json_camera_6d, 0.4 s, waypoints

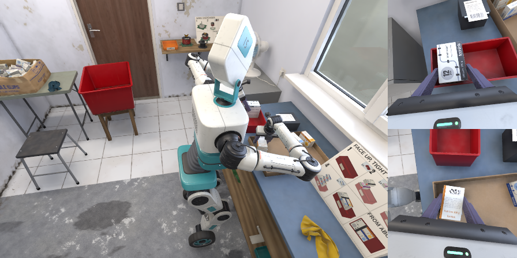R 429 81 1254, 2 46 89, 99 9 -7, 60. L 402 -175 1471, 53 61 58, 2 68 -73, 88. Base. Camera 955, 1 -73 -68
{"right": {"position": [0.429, 0.081, 1.254], "rotation": [0.110, -0.882, 0.458, 0.994, 0.088, -0.069], "gripper": 0.060}, "left": {"position": [0.402, -0.175, 1.471], "rotation": [0.846, -0.400, -0.352, 0.018, 0.681, -0.732], "gripper": 0.088}, "base": [0.000, 0.000, 0.000]}

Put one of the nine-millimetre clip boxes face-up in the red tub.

{"right": {"position": [0.429, 0.075, 1.248], "rotation": [0.110, -0.882, 0.458, 0.994, 0.088, -0.070], "gripper": 0.049}, "left": {"position": [0.402, -0.182, 1.464], "rotation": [0.846, -0.400, -0.353, 0.018, 0.683, -0.730], "gripper": 0.088}, "base": [0.000, 0.000, 0.000]}
